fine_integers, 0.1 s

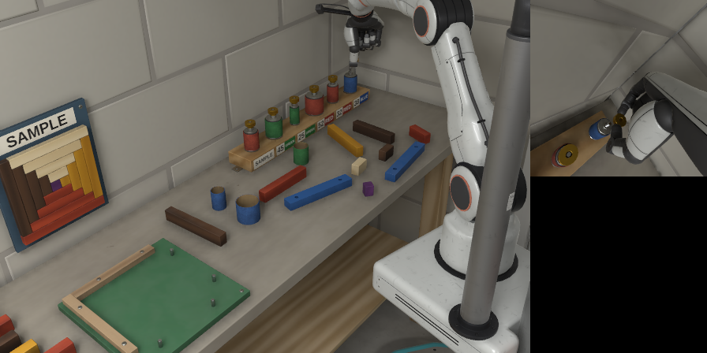R 769 -288 125, -1 1 -100, 68 -73 -1, 10, tips 25 44 155, 25 87 157, 9 64 89, -14 61 80, -31 60 72. Base. Camera -517 894 832, 71 -46 -54, -57 -82 -5
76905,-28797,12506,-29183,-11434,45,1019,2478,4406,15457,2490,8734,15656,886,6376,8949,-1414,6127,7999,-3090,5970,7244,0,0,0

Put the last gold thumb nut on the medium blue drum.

76931,-28529,12396,-29195,-11430,30,0,2511,5160,15216,2598,7945,15332,883,6378,8940,-1431,6143,7971,-3025,5977,7236,22,9,6
